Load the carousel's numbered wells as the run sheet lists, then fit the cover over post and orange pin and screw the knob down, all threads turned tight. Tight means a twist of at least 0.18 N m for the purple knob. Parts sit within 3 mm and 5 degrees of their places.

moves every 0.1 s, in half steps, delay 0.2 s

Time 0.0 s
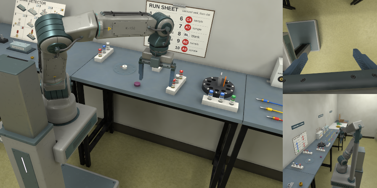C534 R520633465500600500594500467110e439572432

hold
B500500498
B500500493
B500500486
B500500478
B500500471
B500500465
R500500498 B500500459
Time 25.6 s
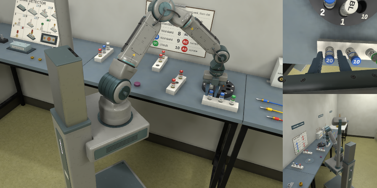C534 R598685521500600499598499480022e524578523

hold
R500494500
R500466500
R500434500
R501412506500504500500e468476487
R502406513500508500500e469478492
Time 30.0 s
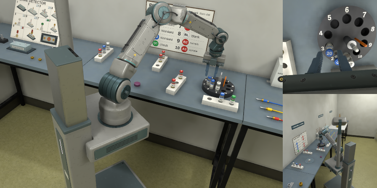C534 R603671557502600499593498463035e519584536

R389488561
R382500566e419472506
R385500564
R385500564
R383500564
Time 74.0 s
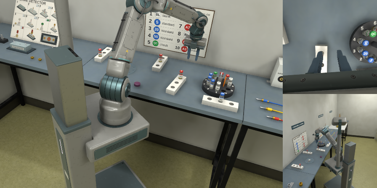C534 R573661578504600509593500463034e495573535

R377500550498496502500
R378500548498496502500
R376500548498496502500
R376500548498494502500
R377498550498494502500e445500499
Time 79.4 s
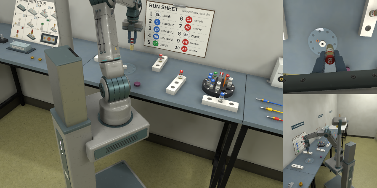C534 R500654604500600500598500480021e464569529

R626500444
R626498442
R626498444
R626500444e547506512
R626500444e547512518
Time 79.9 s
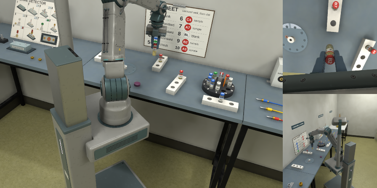C534 R534654589500600500598500480021e478567527

R626500442
R626500442
R628500445
R626500444
R626500442e576532518
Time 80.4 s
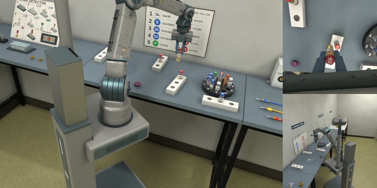C534 R567654574500600500598500480021e494571532

R626498442
R626500444
R626500442
R626502442
R626502444
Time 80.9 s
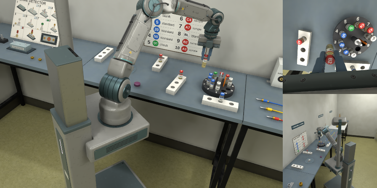C534 R601654559500600499598500480021e517581534

R617506446e600568480
R604510452
R572510466
R534506484
hold
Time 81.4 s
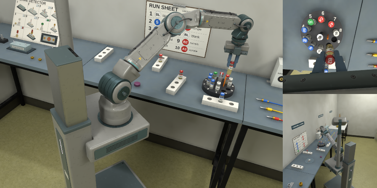C534 R629656546499600499598500480021e543598528

hold
hold
hold
hold
hold
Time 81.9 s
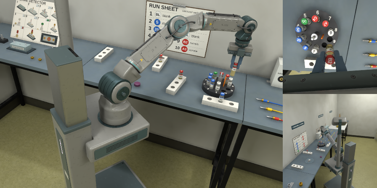C534 R630656546500600499598500480021e543599528

hold
R498540502500500498500
R500580502
R500596500
R500586500
R500570500e500522518
R500556502
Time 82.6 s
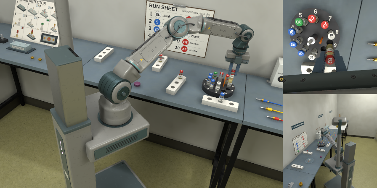C534 R629674546501600500598499480021e543601531

R500544500
R500532498
R500516498
R500504500
R500500500
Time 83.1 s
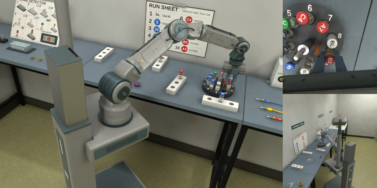C534 R629684546501600500598499480021e544605534

hold
R500500500500500500513
hold
hold
hold
R500492500
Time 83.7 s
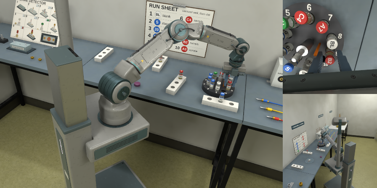C534 R629685546501600499598499480034e544605534

R500456500
R498414500500502498500
R485390503500506498500
R463392513500512500500
R422432531500520502500e429442520
R387474544500528502500
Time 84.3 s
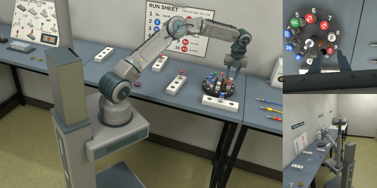C534 R626664547502600500597498476034e539596531

R369498553500532502500
R367500550500532500500
R368502548500532500500e390452516
R367502550500532502500e394462511
R369514551500532502500e403470507
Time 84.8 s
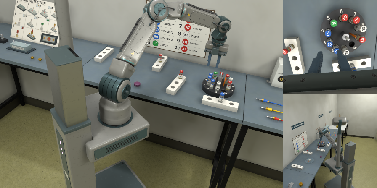C534 R597661558502600500588499453034e510580537

R381530545500532502500e415478505
R409556534500528502500e444496515
R444572523500524502500e470514525
R476554509500514502500
hold
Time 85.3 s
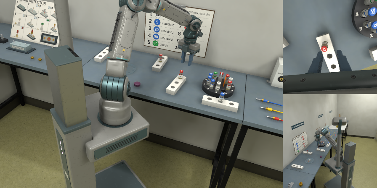C534 R567669570501600500572499430034e491577541

hold
hold
R502528500
R502552498
R500554500
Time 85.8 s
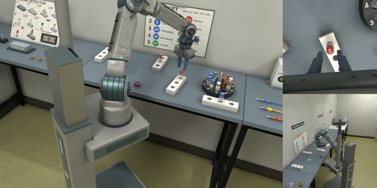C534 R566676570500600500569500427034e492578542

R500536500
R500518500
R500506498
hold
hold
